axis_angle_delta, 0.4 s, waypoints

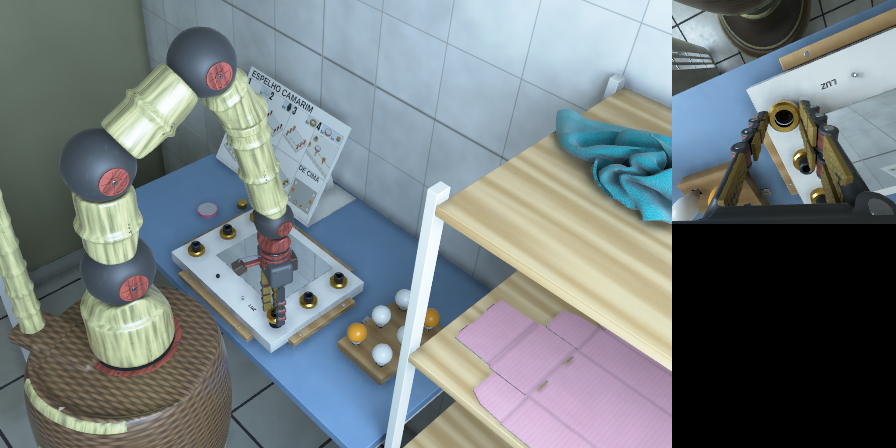R 326 -159 77, 0 -1 -100, 68 73 0, 41. Base. Camera -645 -665 1307, 70 27 -66, 40 -92 5

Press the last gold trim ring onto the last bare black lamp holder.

position: -0.1 0.0 -0.2; rotation: 0.14 -0.98 0.16 0.1; gripper: 3.3
base: 0.0 0.0 0.0
